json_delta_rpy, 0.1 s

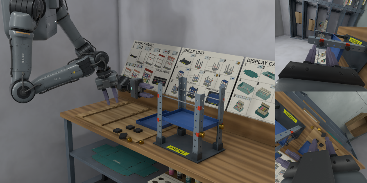R 375 -138 226, 25 1 -97, -97 -6 -25, 30. L 553 -72 247, 65 -76 1, 2 -1 -100, 34. Base. Camera 487 -1771 754, 0 96 -28, 100 -1 -1

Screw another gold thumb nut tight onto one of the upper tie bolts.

{"right": {"position": {"x": -1.5, "y": 0.3, "z": -4.0}, "rotation": {"roll": -0.3, "pitch": -0.7, "yaw": 1.5}}}
